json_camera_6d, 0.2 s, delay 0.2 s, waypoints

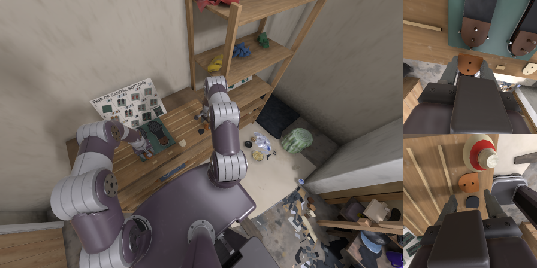R 39 -78 1015, -1 50 87, 66 65 -37, 65. L -343 126 865, -1 51 86, 82 -49 30, 53. Base. Camera 910, 1 -50 -86
{"right": {"position": [0.039, -0.078, 1.015], "rotation": [0.751, -0.568, 0.338, 0.661, 0.653, -0.370], "gripper": 0.065}, "left": {"position": [-0.343, 0.126, 0.865], "rotation": [-0.576, -0.708, 0.409, 0.817, -0.492, 0.299], "gripper": 0.053}, "base": [0.000, 0.000, 0.000]}

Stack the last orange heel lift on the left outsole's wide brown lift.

{"right": {"position": [0.043, -0.080, 1.016], "rotation": [0.758, -0.565, 0.327, 0.652, 0.658, -0.377], "gripper": 0.065}, "left": {"position": [-0.343, 0.127, 0.864], "rotation": [-0.565, -0.716, 0.409, 0.825, -0.483, 0.293], "gripper": 0.043}, "base": [0.000, 0.000, 0.000]}
